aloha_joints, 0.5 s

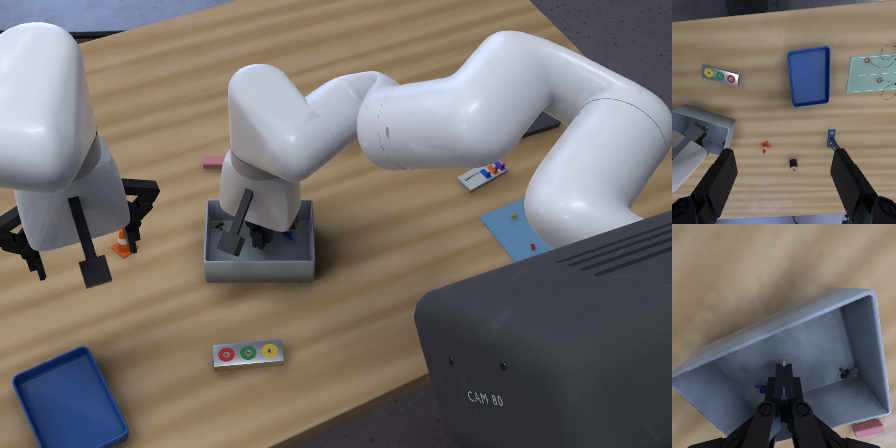R joints 46 24 -17 108 9 50 -110, 532 -53 45, 0 -1 -100, 71 70 0, 1. L joints 55 -20 -28 120 -9 78 -150, 423 187 256, 0 0 -100, 0 100 0, 89. Camera -180 216 1036, 54 -29 -79, -40 -91 7
[0.954, -0.349, -0.488, 2.092, -0.165, 1.363, -2.617, 1.00, 0.805, 0.415, -0.302, 1.881, 0.151, 0.872, -1.924, 0.01]

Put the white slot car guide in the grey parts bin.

[0.954, -0.349, -0.488, 2.092, -0.164, 1.363, -2.617, 1.00, 0.802, 0.424, -0.297, 1.888, 0.155, 0.852, -1.926, 0.00]
